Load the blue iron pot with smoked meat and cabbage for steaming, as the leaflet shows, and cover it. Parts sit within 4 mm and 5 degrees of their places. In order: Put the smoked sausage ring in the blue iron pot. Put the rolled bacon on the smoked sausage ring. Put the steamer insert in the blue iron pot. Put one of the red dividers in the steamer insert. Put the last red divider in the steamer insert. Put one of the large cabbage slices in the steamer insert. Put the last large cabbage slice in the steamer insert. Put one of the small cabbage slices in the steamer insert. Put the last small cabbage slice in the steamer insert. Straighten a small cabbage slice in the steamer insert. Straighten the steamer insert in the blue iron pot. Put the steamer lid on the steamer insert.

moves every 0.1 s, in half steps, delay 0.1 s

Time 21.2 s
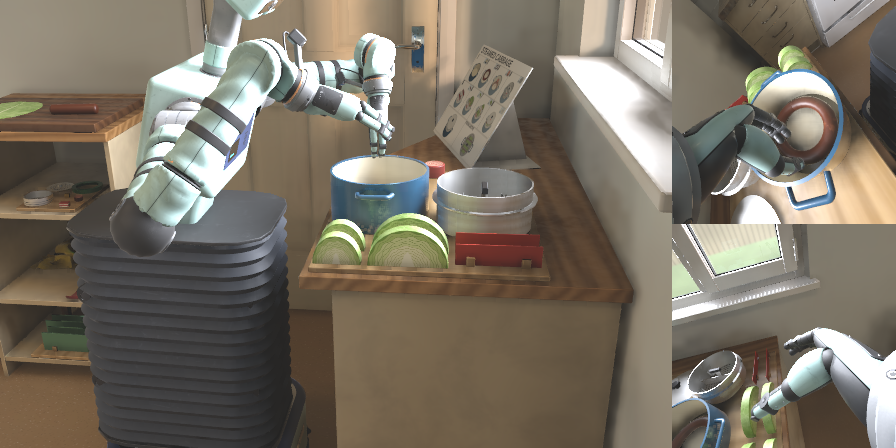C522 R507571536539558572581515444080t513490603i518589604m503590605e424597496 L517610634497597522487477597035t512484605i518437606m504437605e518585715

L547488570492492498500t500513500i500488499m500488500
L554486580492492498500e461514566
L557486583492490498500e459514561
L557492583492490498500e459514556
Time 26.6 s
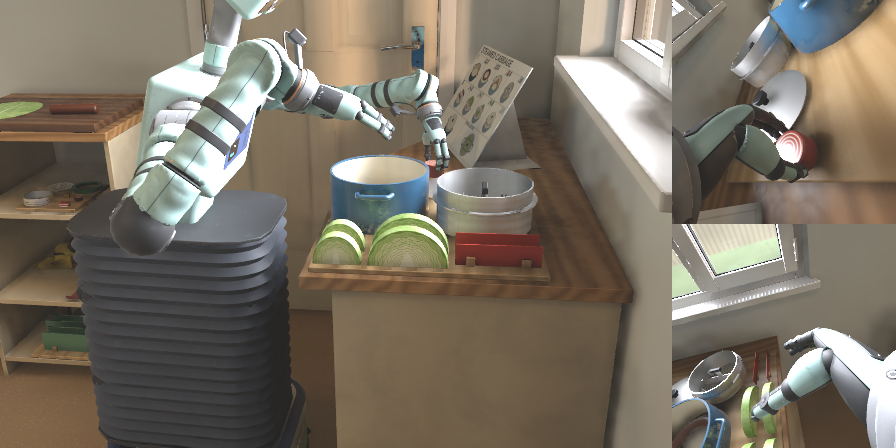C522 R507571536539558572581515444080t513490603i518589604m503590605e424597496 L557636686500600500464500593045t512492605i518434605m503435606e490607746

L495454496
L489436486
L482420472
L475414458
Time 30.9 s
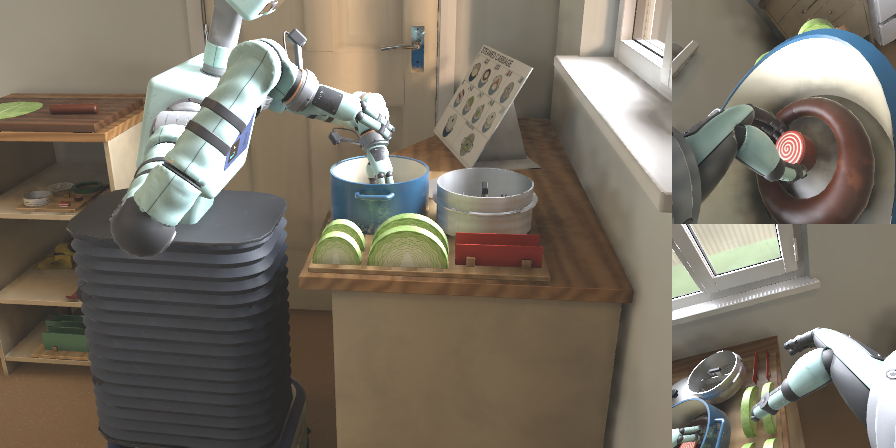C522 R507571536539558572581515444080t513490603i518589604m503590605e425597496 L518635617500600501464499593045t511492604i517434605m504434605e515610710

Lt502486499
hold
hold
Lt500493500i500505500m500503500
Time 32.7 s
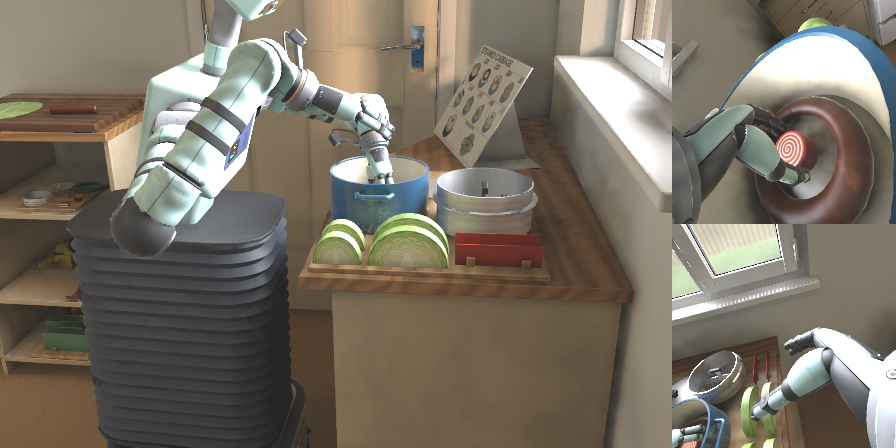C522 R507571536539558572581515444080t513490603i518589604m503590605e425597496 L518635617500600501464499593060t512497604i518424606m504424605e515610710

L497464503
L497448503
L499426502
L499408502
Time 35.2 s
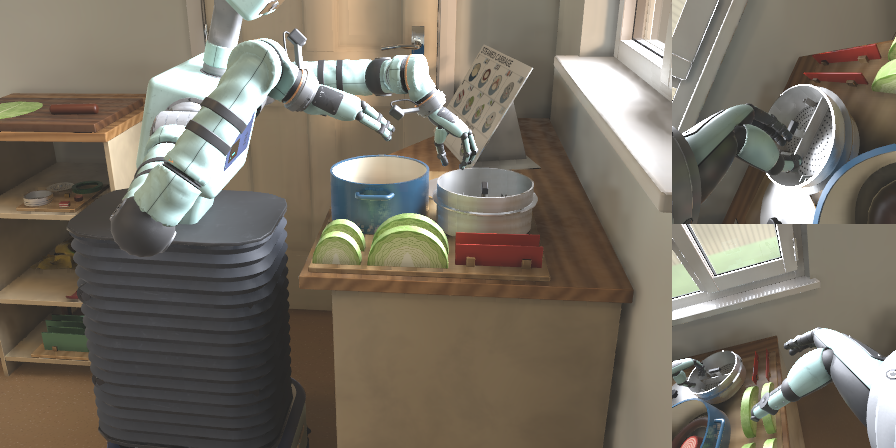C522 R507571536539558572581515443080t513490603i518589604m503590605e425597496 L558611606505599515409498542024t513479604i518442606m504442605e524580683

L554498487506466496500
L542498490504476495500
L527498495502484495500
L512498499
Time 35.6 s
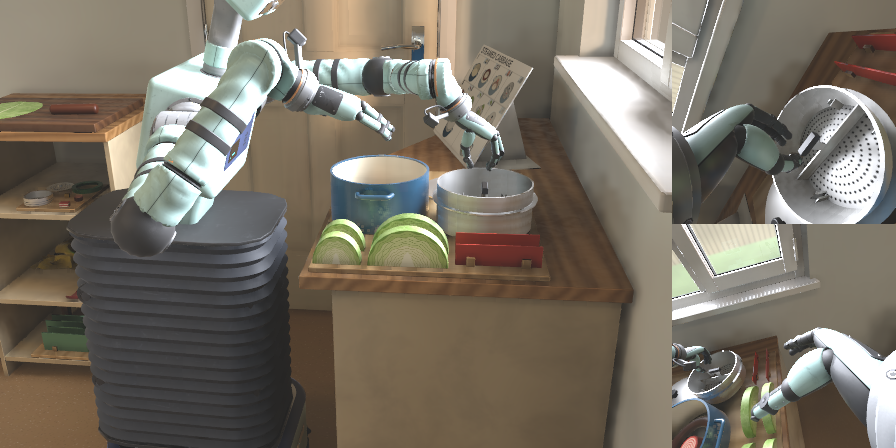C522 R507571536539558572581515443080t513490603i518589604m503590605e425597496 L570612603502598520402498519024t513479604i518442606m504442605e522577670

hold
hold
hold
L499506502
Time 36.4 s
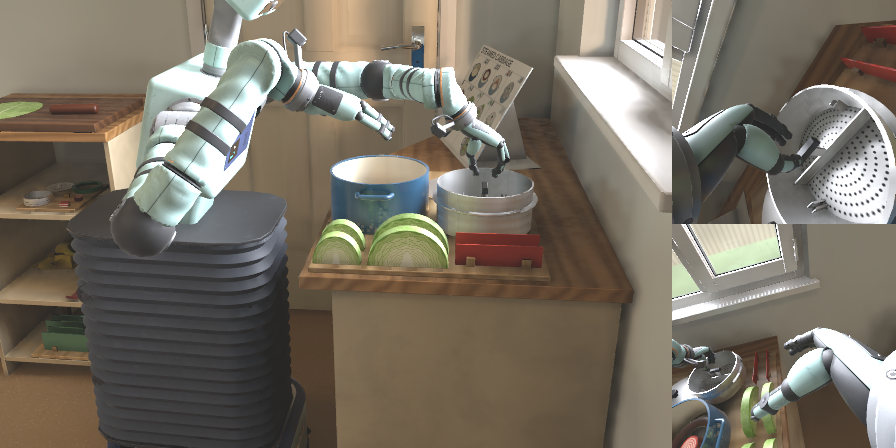C522 R507571536539558572581515444080t513490603i518589604m503590605e425597496 L572616602503598521401500516024t513479604i518442606m504442605e521580668

L497524503
L498514504
L499506502
hold
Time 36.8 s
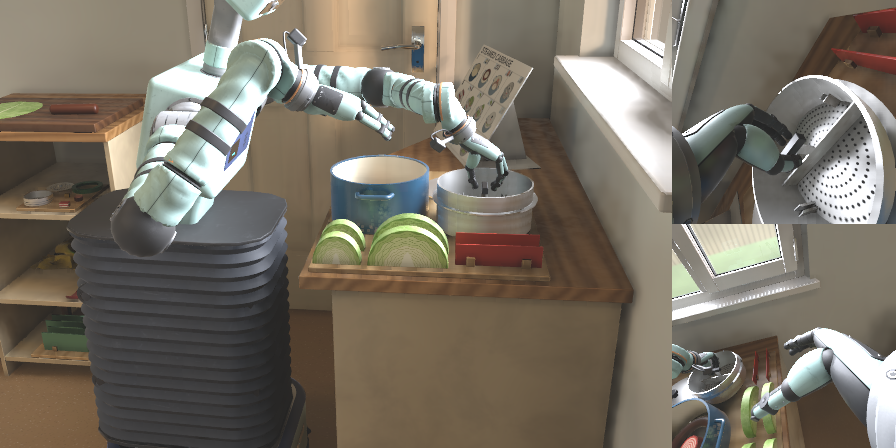C522 R507571536539558572581515444080t513490603i518589604m503590605e425597496 L571623602504598521401500516024t513479604i518442606m504442605e521583668

L497498503
hold
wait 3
Lt500495500i500506500m500505500
hold
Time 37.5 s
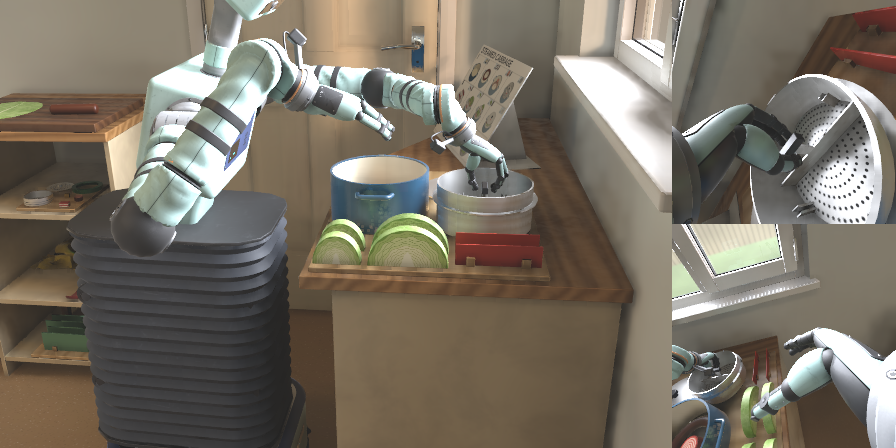C522 R507571536539558572581515444080t513490603i518589604m503590605e425597496 L571623602503598521401500516024t513479604i518442606m504443605e521584668

Li500507500m500506500
Lt500496500i500507500m500506500
Lt500496500i500507500m500506500
Lt500496500i500502499m500501499
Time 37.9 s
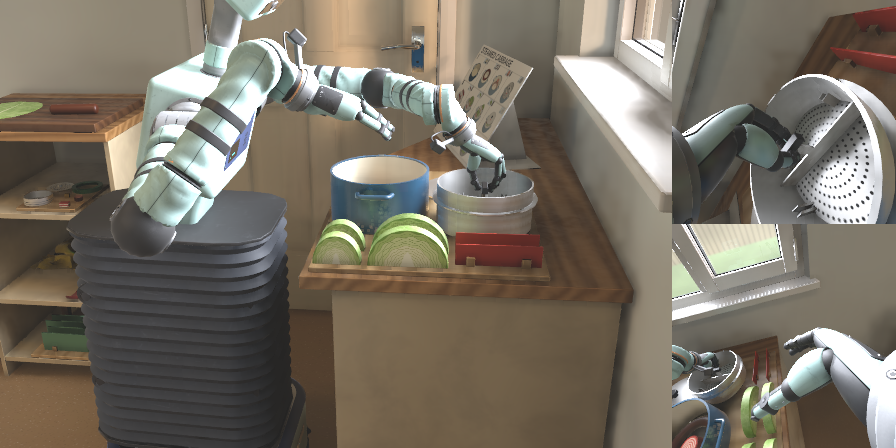C522 R507571536539558572581515444080t513490603i518589604m503590605e425597496 L572623602503598521401500516011t513473604i518450606m504450606e521584668

Lt500498499i500504498m500502499
Lt501492497i499508497m500503498
Lt501486495i499512496m500506498
Lt502484494i499513495
hold
Lm500505498
hold
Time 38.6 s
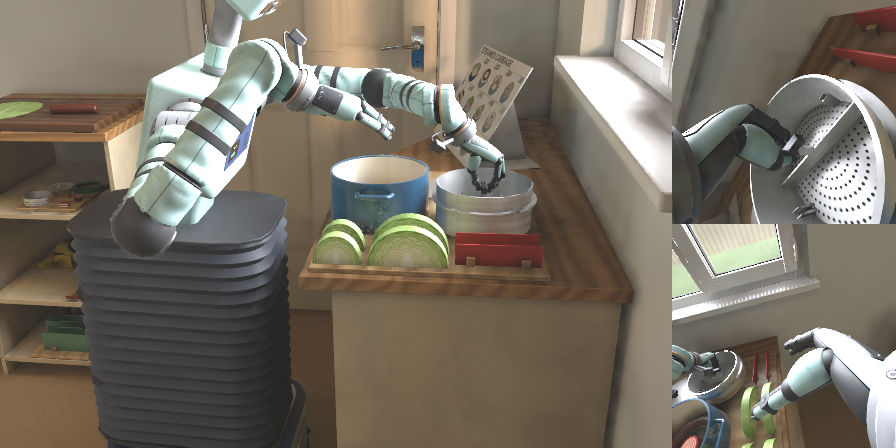C522 R507571536539558572581515444080t513490603i518589604m503590605e425597496 L572623602503598521401500516007t513471604i518452606m504452605e521584668

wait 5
L497490503
L497484503
L497472503
L497456503
L497432503
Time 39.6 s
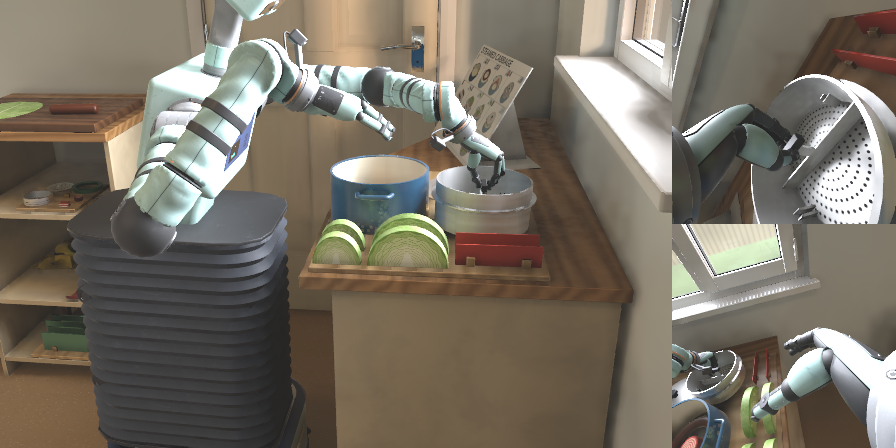C522 R508571536539558572581515444080t513490603i518589604m503590605e425597496 L571621602503598521401500516007t513472604i518452606m504452605e522582668

L497416503
L497408503
L495406502
L489410504
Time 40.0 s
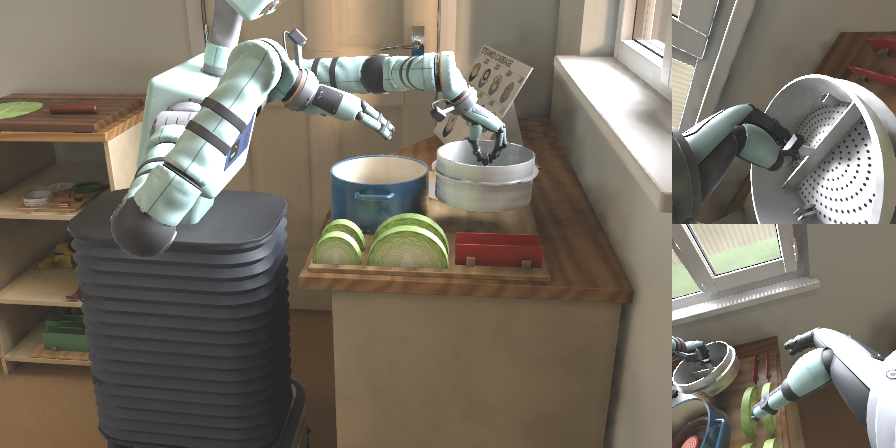C522 R507571536539558572581515444080t513490603i518589604m503590605e425597496 L571605602503598521401500516007t513472604i518452606m504452605e521574667

L479420508
L454442514
L434466520
L416482525e502472543
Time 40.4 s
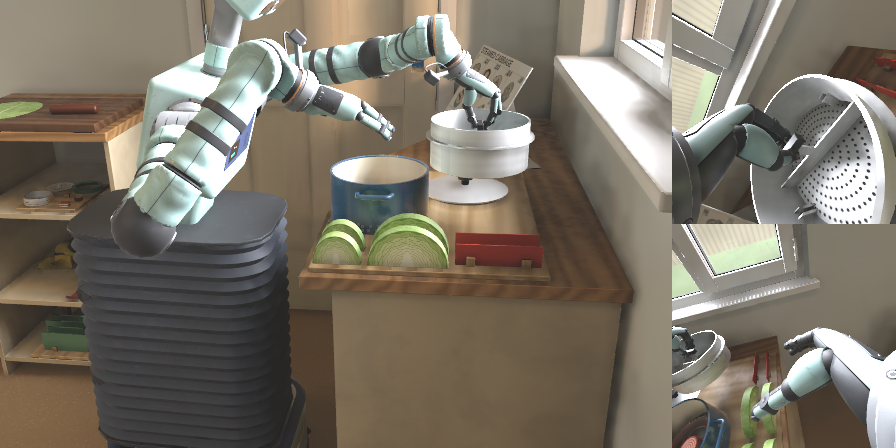C522 R507571536539558572581515444080t513490603i518589604m503590605e425597496 L566590603504598521401500516007t513472604i518452606m504452605e520565668

L406492528e499466546
L403496528t500485495
L404500527
L404502527
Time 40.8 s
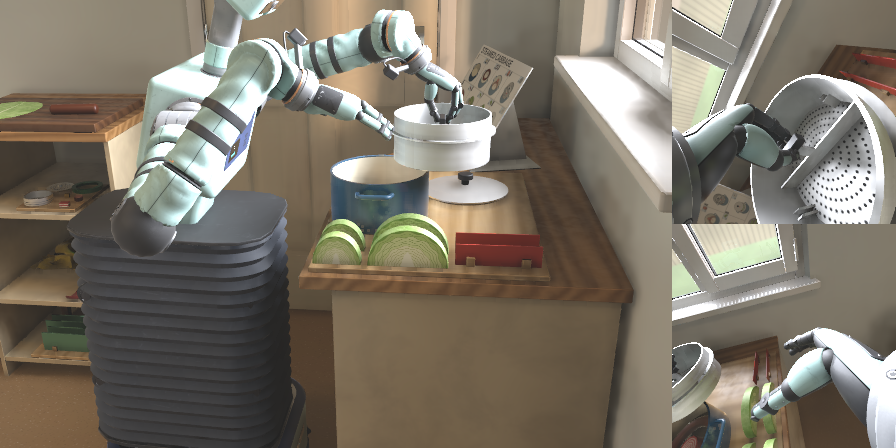C522 R507571536539558572581515444080t513490603i518589604m503590605e424597496 L547588609505598520401502516007t513472604i518452606m504452605e520558678

L406504528
L411508526e487466514
L419508524
L438504520t502484494i499511496
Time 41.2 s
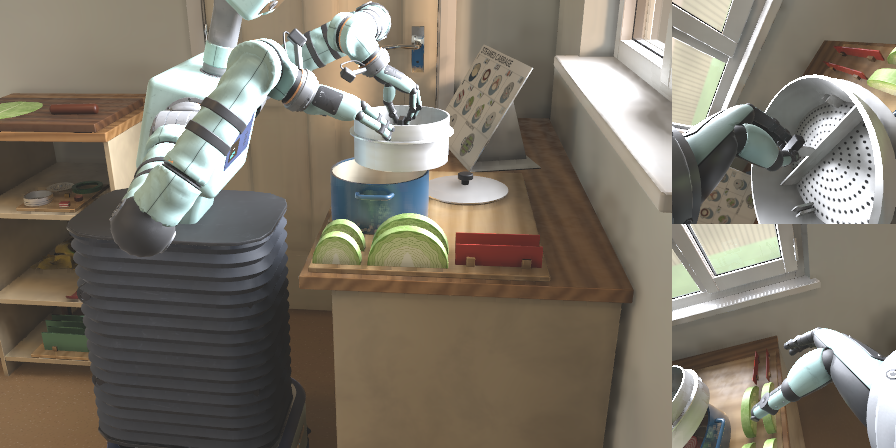C522 R507571536539558572581515444080t513490603i518589604m503590605e425597496 L528590614505598520401502516007t512472604i518453605m504452605e517548683

L459500512
L478498505
hold
hold
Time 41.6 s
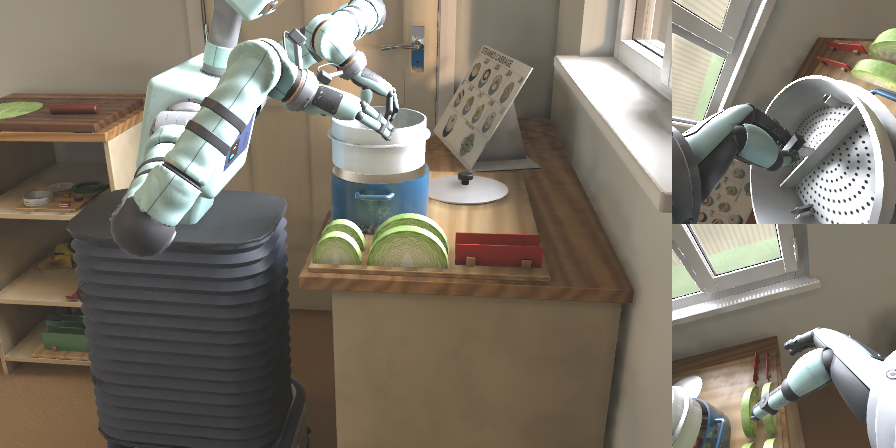C522 R507571536539558572581515444080t513490603i518589604m503590605e425597496 L518591617504598521401501516007t512472604i517452606m504452605e514543684

hold
L497500503499498497500
L497504503498498495500
L497508501500498496500
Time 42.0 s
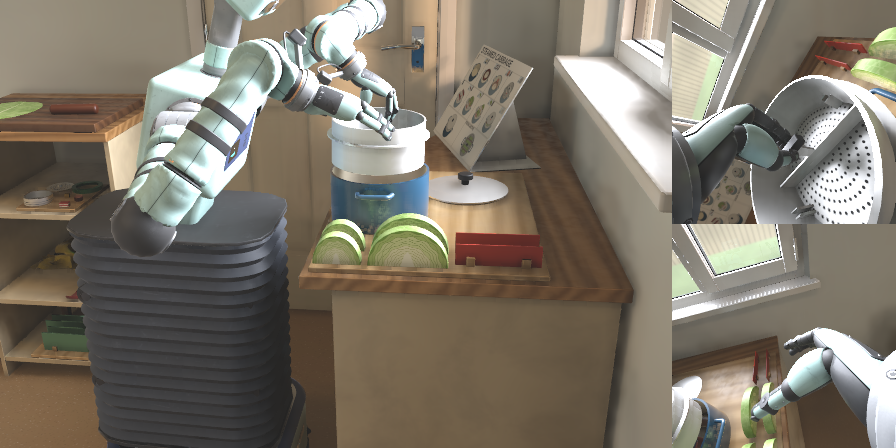C522 R507571536539558572581515444080t513490603i518589604m503590605e425597496 L518592617504598521401501515007t512472604i517452606m504451606e514543683

L497512501499498497500
L499512502
L498508504
L498504504
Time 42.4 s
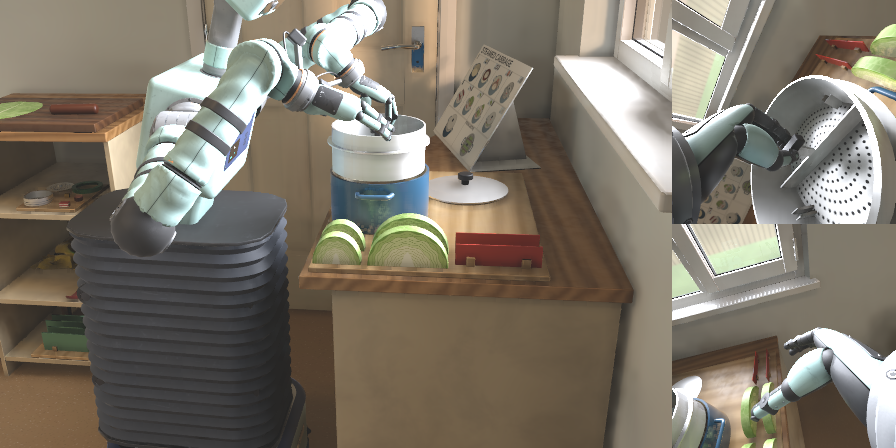C522 R507571536539558572581515444080t513490603i518589604m503590605e425597496 L518595617506598520401503514007t512472604i517452606m504451606e515544682

L497502501
hold
hold
hold
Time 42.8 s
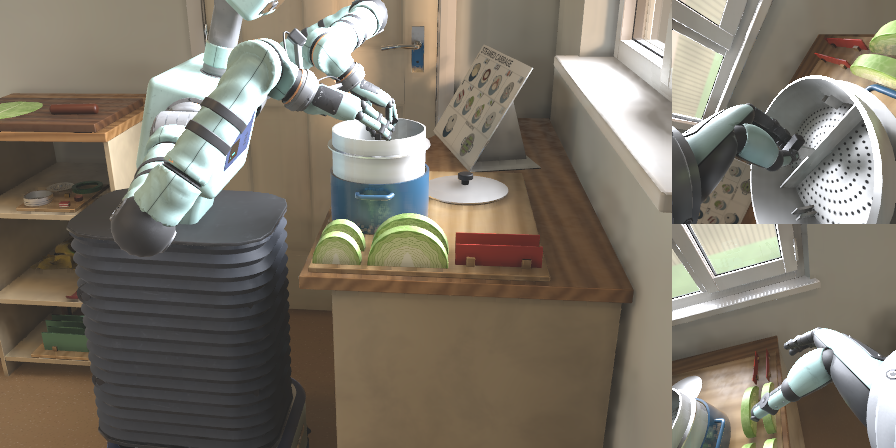C522 R507571536539558572581515444080t513490603i518589604m503590605e425597496 L518597617506598520401503514007t512472604i517452606m504451606e515545682

L498500504e505512498
L498508504e509518500
L498516504e509518500
L498524504e509520495
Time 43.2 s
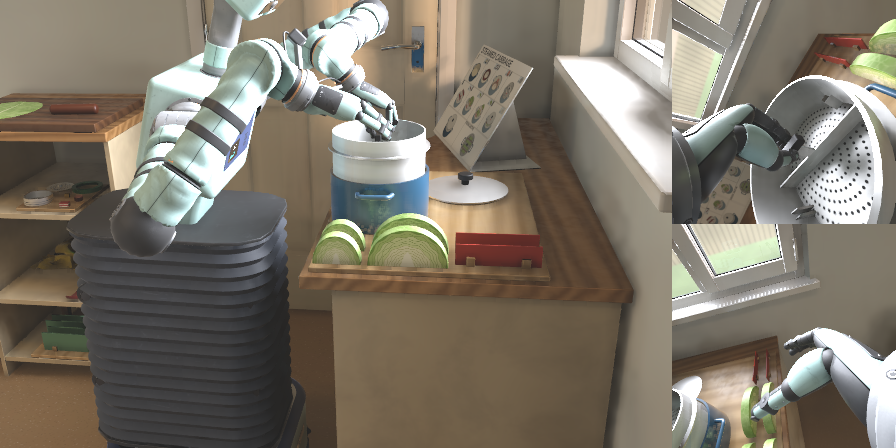C522 R507571536539558572581515444080t513490603i518589604m503590605e425597496 L518598617506598520401503514007t512472604i517452606m504451606e516546682

L497528503e511526494
L495532502
L497530503
L499522502
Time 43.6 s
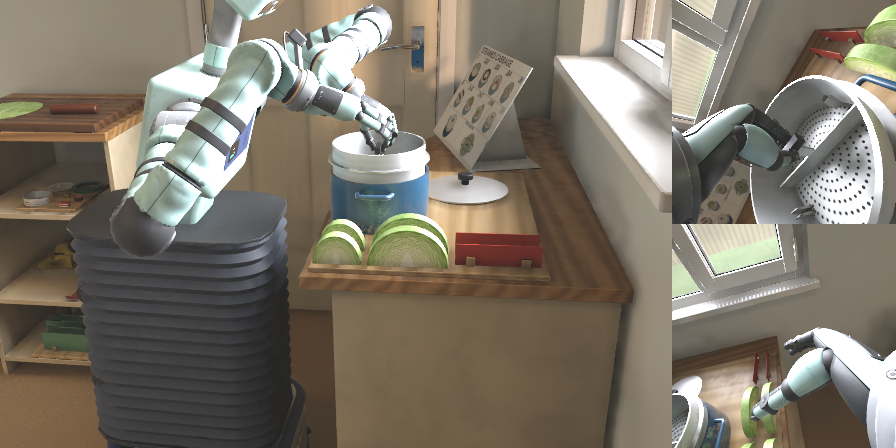C522 R507571536539558572581515444080t513490603i518589604m503590605e425597496 L518606617506598520401503514007t512472604i517452606m504451606e518551681

L499514502
L497506501
L497500503
hold
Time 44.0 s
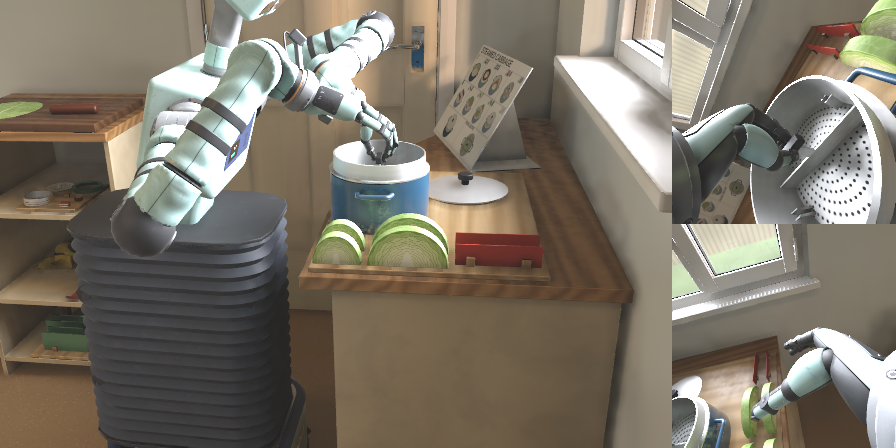C522 R507571536539558572581515444080t513490603i518589604m503590605e425597496 L518610617506598520401503514007t512472604i517452606m504451606e519554680

hold
hold
L497496501t501492498i500506498m500503499
Lt499500500i500501500m500501500
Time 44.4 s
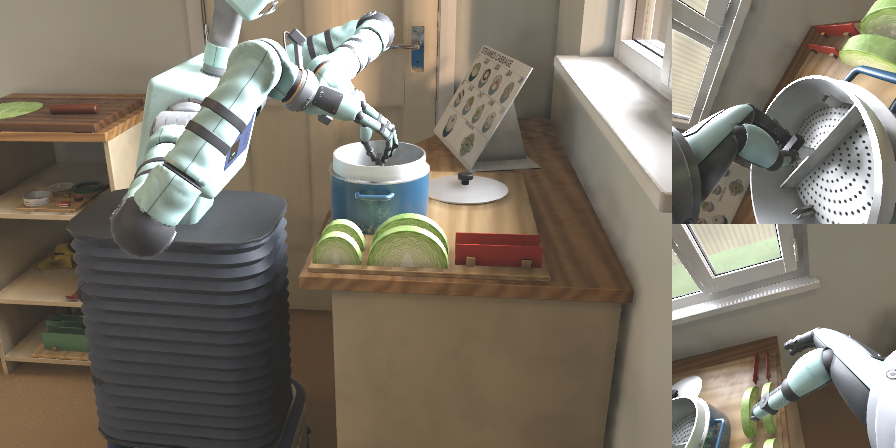C522 R507571536539558572581515444080t513490603i518589604m503590605e425597496 L518610617506598520401503514007t512472604i517452606m504451606e519554680

Lt500501500i500499500m500499500
Lt500501500i500498500m500498500
L498496504t500502499i500498499m500498499
Lt500502500i500497500m500497500
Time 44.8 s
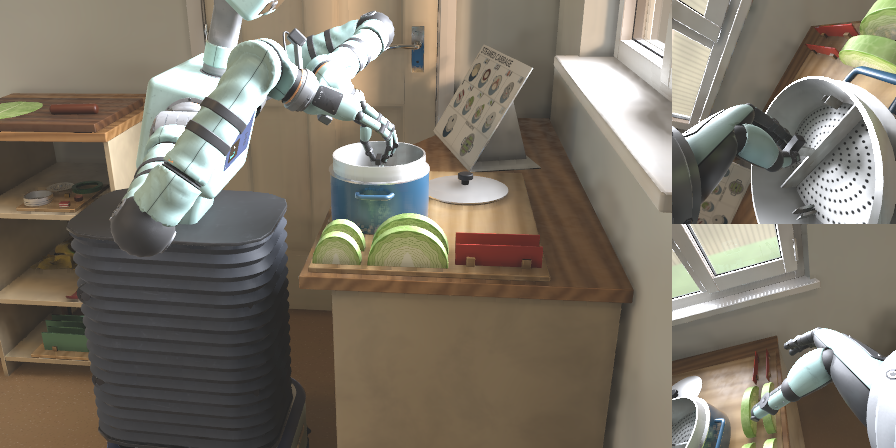C522 R507571536539558572581515444080t513490603i518589604m503590605e425597496 L518610617506598520401503514011t512474604i517450606m503450606e519554680

Lt500505500i500493500m500495500
Lt501503500i500495500
Lt501501500
hold
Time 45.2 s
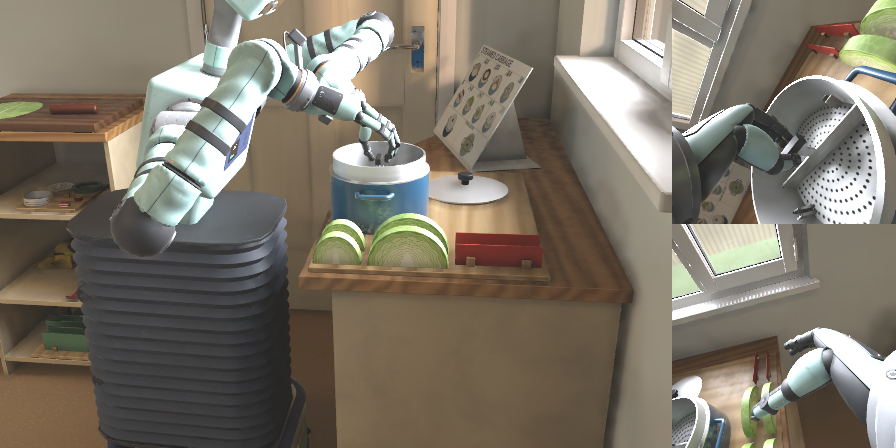C522 R507571536539558572581515444080t513490603i518589604m503590605e425597496 L518610617506598520401503514020t512477604i517444606m503445606e519554680

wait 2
L497490501
L497480501
L498464504
L498452504
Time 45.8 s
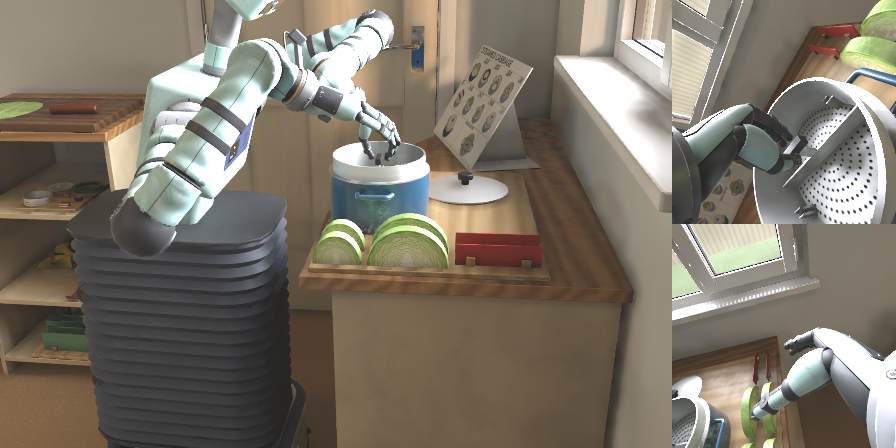C522 R507571536539558572581515444080t513490603i518589604m503590605e425597496 L518609617506598520401503514020t513477604i517444606m503445606e518552681

L497448501e493482506
L497454501e494486504
L499472502e497492503
Le499498502
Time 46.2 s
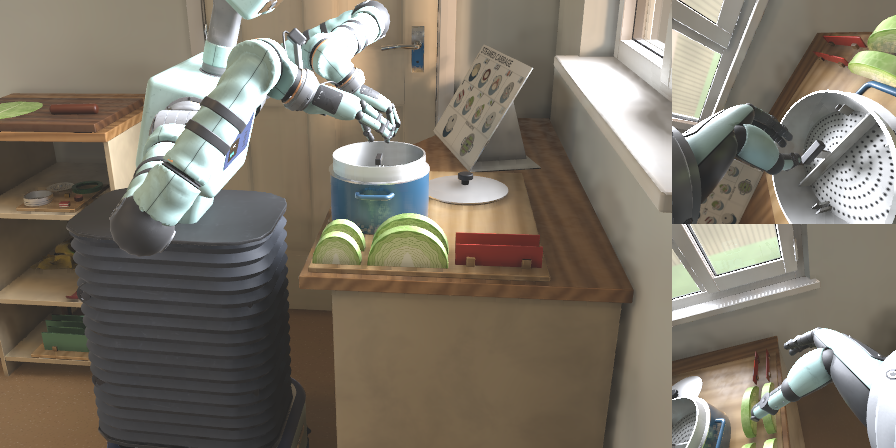C522 R507571536539558572581515444080t513490603i518589604m503590605e424597496 L518599617506598520401503514020t513477604i517444606m503444606e516547682

hold
hold
L501494512502504496500
L506492520504510495500
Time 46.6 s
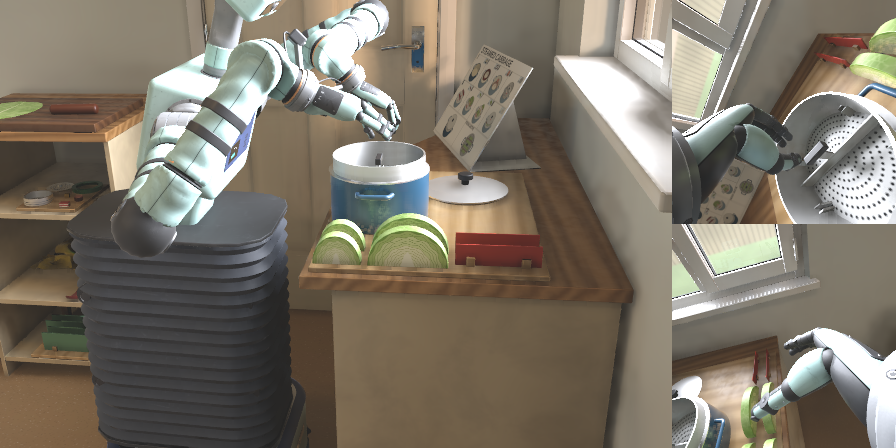C522 R507571536539558572581515444080t513490603i518589604m503590605e425597496 L518598617506598520401503514020t513477604i517444606m503444606e516546682

L514492533506518492500
L521490545509526489500
Re502502501 L525488551511530490500e515544564
L524488553511530490500e512552569
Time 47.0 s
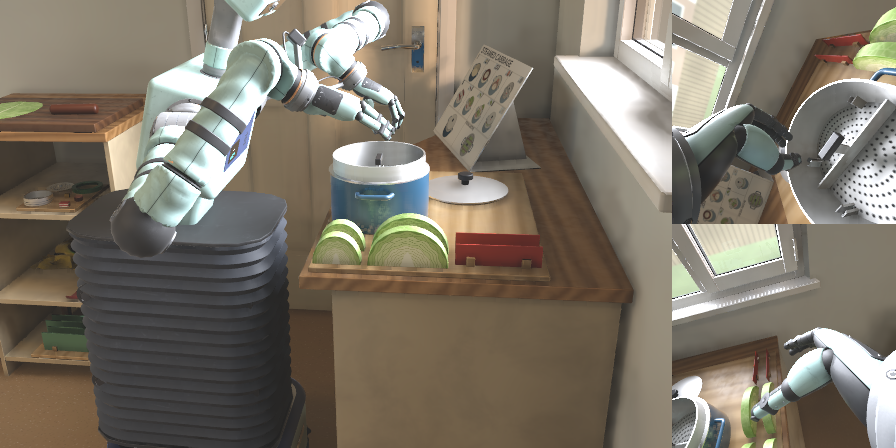C522 R507571536539558572581515444080t513490603i518589604m503590605e425597496 L522597623515596523404508527020t513477604i517444606m503444606e517549691

L526490554512530488500e507556567
L526490554513530486500
L526488554512530488500
L524488553512530488500
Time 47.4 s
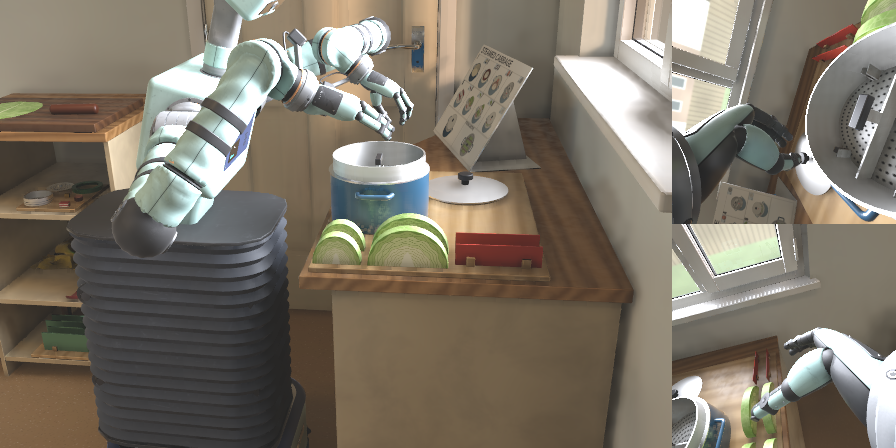C522 R507571536539558572581515444080t513490603i518589604m503590605e425597496 L529594635529592526414513550020t513477604i517444606m503444606e519561706

L524490553510530487500
L526490554508530486500e477572571
L525490555507530485500
L525490555505530485500
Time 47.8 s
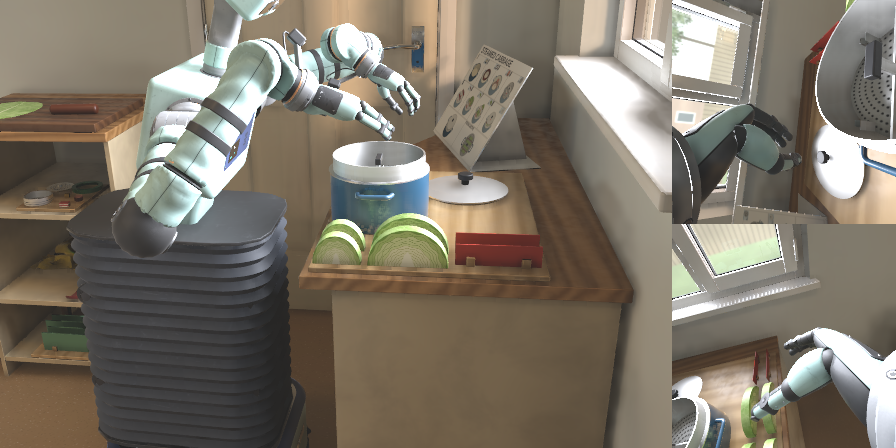C522 R507571536539558572581515444080t513490603i518589604m503590605e425598496 L535592646544587524430516569020t513477604i517444606m503444606e515574723

L525490555504530482500
L527490556504530482500
L527490556503530484500e432548568
L527490556501532483500e430548558
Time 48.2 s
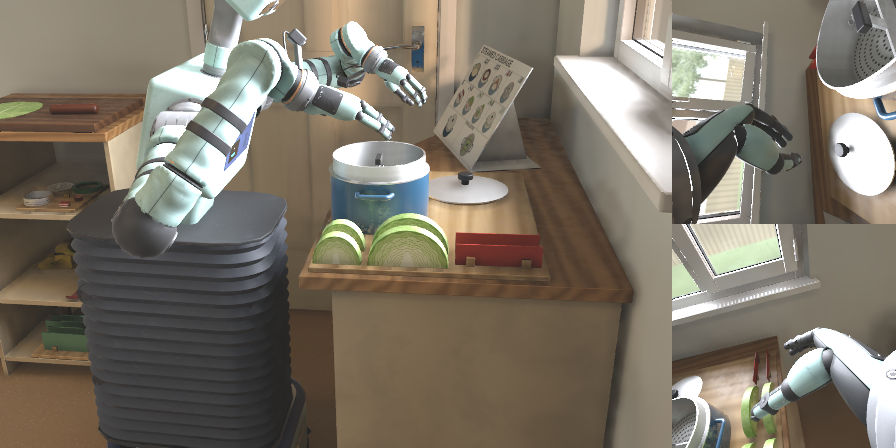C522 R507571536539558572581515444080t513490603i518589604m503590605e425598496 L542590658558580515450521584020t513477604i517444606m503444606e503586740

L527490556502532481500e431544550
L528490554502530481500e441544537
L527490552501528483500e451542526
L523492550502526486500e465542515
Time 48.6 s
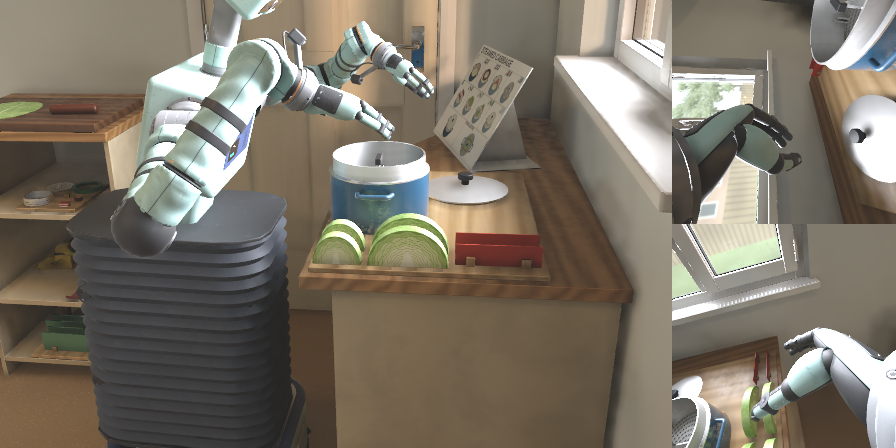C522 R507571536539558572581515444080t513490603i518589604m503590605e425597496 L548588669570571500474525593020t513477604i517444606m503444606e488595751

L517492539501520487500e480532504
L511494525502514492500
L506494511
hold
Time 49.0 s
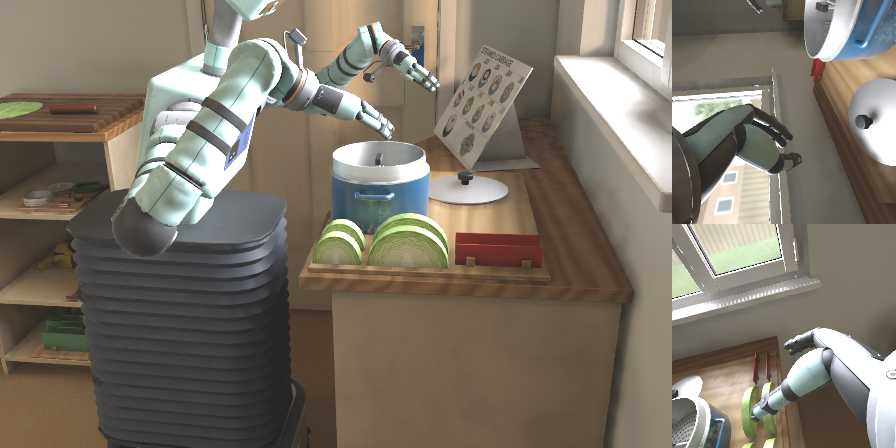C522 R507571536539558572581515444080t513490603i518589604m503590605e425597496 L553586677575565489492526596020t513477604i517444606m503444606e482601753

L497498501501500498500
hold
hold
hold
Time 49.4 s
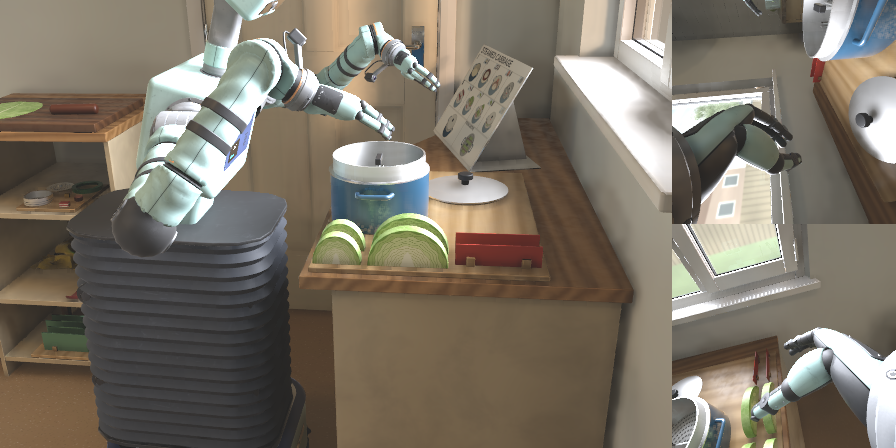C522 R507571536539558572581515444080t513490603i518589604m503590605e425597496 L553586678576564488493526596020t513477604i517444606m503444606e482602753

hold
L498498499
hold
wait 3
R498496504504498500500
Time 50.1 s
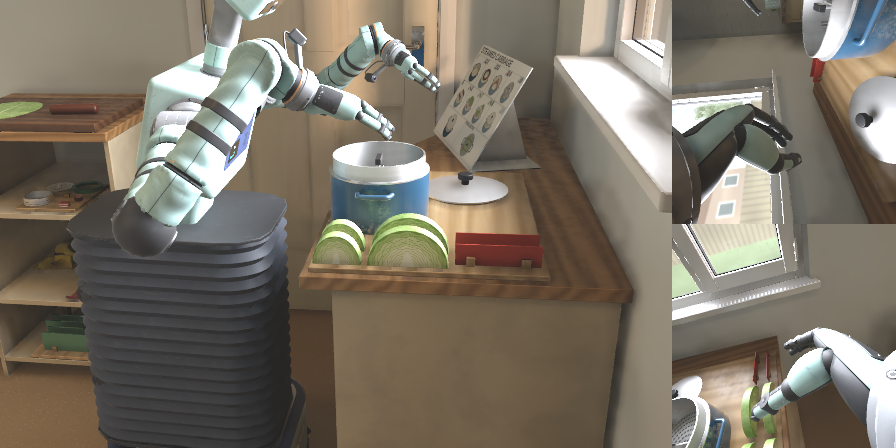C522 R507571536539558572581515444080t513490603i518589604m503590605e425597496 L553587677576564488493526596020t513477604i517444606m503444606e482602753

R499496511508496502500e500498500
R499494517514494502500e500496500
R498492523523492504500e504500500
R498490528528488506500e509504500
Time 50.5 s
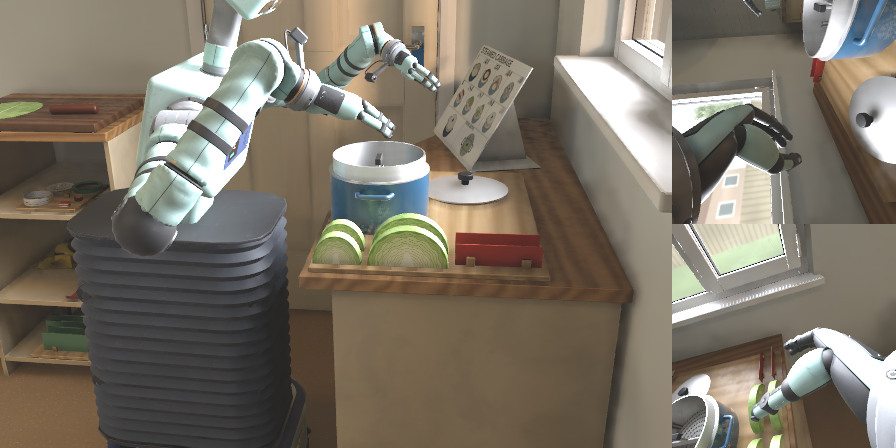C522 R508571538536554576582519447080t513490603i518589604m503590605e425597496 L553586677576564488493526596020t513477604i517444606m503444606e482602753

R500486533534486507500e511504501
R499480537542484508500e508504502
R495472540550484512500e511506501
R495466540557482515500e513508501
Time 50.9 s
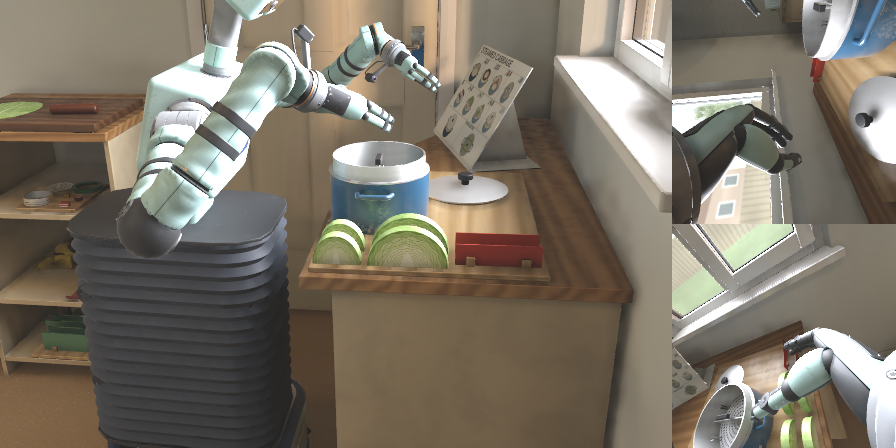C522 R507567547524529593586539466080t513490603i518589604m503590605e427598496 L553586677576564488493526596020t513477604i517444606m503444606e482602753

R498458534564482518500e513510501
R498448528571482522500e516508503
R501440518578480527500e519510502
R506432505584480532500e521510503
